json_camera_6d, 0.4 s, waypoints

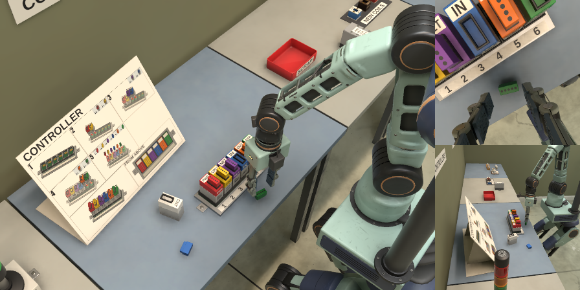R 118 103 1320, -1 62 79, 85 -41 34, 48. Base. Camera 1167, 0 -62 -79
{"arm": {"position": [0.118, 0.103, 1.320], "rotation": [-0.527, -0.672, 0.520, 0.850, -0.406, 0.336], "gripper": 0.048}, "base": [0.000, 0.000, 0.000]}

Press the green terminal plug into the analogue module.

{"arm": {"position": [0.119, 0.111, 1.332], "rotation": [-0.530, -0.671, 0.519, 0.848, -0.409, 0.338], "gripper": 0.048}, "base": [0.000, 0.000, 0.000]}
